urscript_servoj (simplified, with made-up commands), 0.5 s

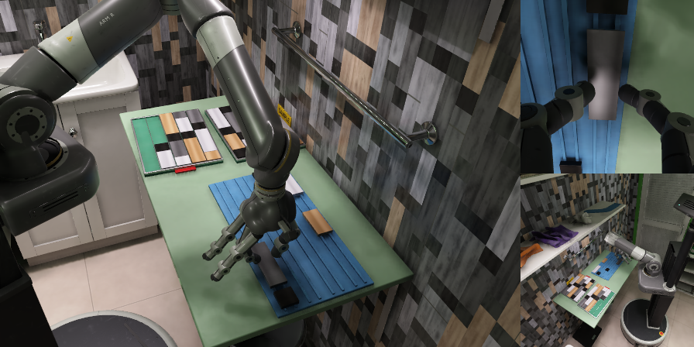R joints 1 60 -63 116 53 65 81, 360 -372 57, 0 0 -100, -92 39 0, 25, tips 0 -26 176, 30 124 157, 0 23 178, -30 122 159. Torso joints 824. Base. Camera -162 -827 818, 58 53 -62, 70 -72 3
servoj([0.0261, 1.0476, -1.0990, 2.0263, 0.9224, 1.1283, 1.4153])
rq_move(213)
set_thumb([0.000, -0.026, 0.176])
set_index([0.030, 0.124, 0.157])
set_middle([0.000, 0.023, 0.178])
set_ring([-0.030, 0.122, 0.159])
set_torso([0.824])
set_base([0.000, 0.000, 0.0000])

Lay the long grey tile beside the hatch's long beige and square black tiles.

servoj([0.0335, 1.0713, -1.0785, 2.0215, 0.9540, 1.1084, 1.4070])
rq_move(252)
set_thumb([0.000, -0.018, 0.176])
set_middle([0.000, 0.017, 0.178])
set_ring([-0.030, 0.124, 0.157])
set_base([0.000, 0.000, 0.0003])
